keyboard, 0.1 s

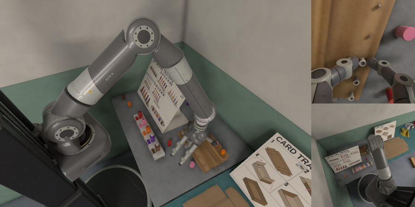R 177 797 446, -5 100 -4, -79 -6 -61, 14, tips 0 -20 176, 30 124 157, 0 17 178, -30 124 157. Base. Camera 831, -2 72 70, 100 3 0

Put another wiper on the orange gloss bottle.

> x14 thumb 0 1 0 middle 0 -2 0
